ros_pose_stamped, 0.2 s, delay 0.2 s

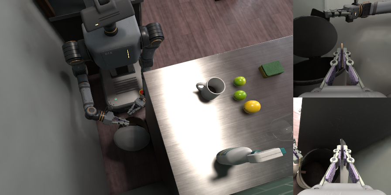R 436 -60 570, 46 83 -32, 78 -20 60, 5. L 338 -25 411, 55 -75 38, -81 -59 2, 3. Camera 664 8 1723, -30 9 -95, 27 96 0
right_pose: {position: {x: 0.4362, y: -0.0596, z: 0.5703}, orientation: {x: -0.520, y: -0.623, z: -0.573, w: 0.113}}
right_gripper: {position: 0.0046}
left_pose: {position: {x: 0.3382, y: -0.0252, z: 0.4107}, orientation: {x: 0.499, y: -0.247, z: 0.737, w: 0.383}}
left_gripper: {position: 0.0031}

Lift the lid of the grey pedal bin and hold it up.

right_pose: {position: {x: 0.4718, y: -0.0710, z: 0.5910}, orientation: {x: -0.560, y: -0.596, z: -0.550, w: 0.166}}
right_gripper: {position: 0.0004}
left_pose: {position: {x: 0.3730, y: -0.0403, z: 0.4003}, orientation: {x: 0.524, y: -0.235, z: 0.727, w: 0.376}}
left_gripper: {position: 0.0000}
